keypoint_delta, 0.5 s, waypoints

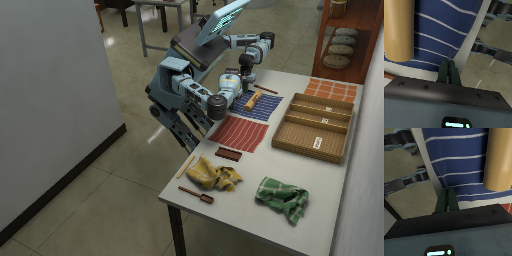R 162 1012 1535, -1 100 -1, 89 0 -46, 5. L 265 1012 1706, 0 100 0, -88 0 47, 5. Base. Camera 1825, -4 60 80, 100 7 0

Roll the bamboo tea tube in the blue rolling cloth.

R505502498503500496494500501 L504501497505500498497500502 B500500500
